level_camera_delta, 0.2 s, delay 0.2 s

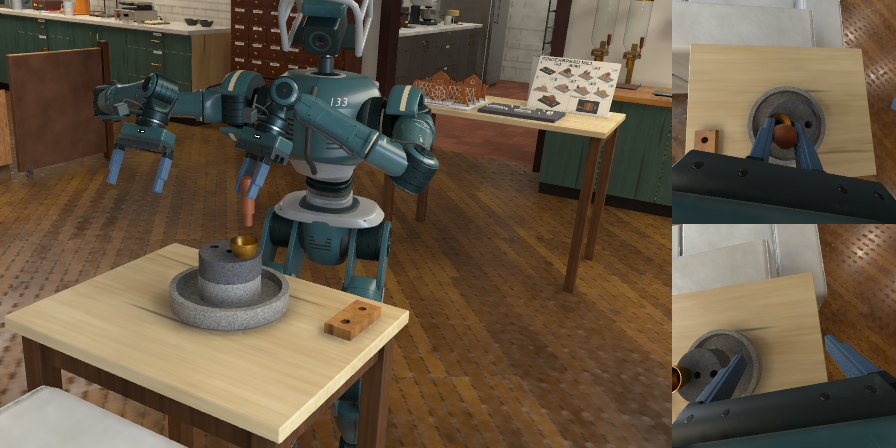R -404 443 1431, -19 88 -44, -92 1 40, 109. L -157 419 1335, -32 88 -35, -72 1 69, 27. Base. Camera 676, 2 34 94, 100 -5 0

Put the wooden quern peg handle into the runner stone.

R462505516501510500500 L433525528500516500473 B500500500
